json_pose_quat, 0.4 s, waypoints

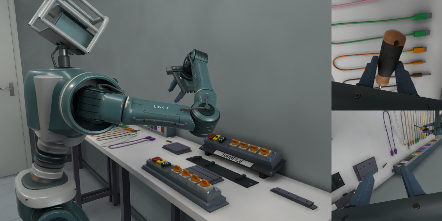R 459 -51 1150, 0 71 -70, -1 70 71, 50. L 450 589 952, 2 0 -100, 95 -32 2, 32. Base. Camera -197 -939 1288, 56 81 -18, 82 -57 -1
{"right": {"position": [0.459, -0.051, 1.150], "rotation": [0.002, -0.007, 0.923, 0.386], "gripper": 0.050}, "left": {"position": [0.450, 0.589, 0.952], "rotation": [0.004, 0.813, 0.582, 0.007], "gripper": 0.032}, "base": [0.000, 0.000, 0.000]}

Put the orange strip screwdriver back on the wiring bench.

{"right": {"rotation": [0.003, -0.007, 0.922, 0.386]}, "left": {"position": [0.450, 0.598, 0.891], "rotation": [0.009, 0.798, 0.603, 0.004], "gripper": 0.000}}
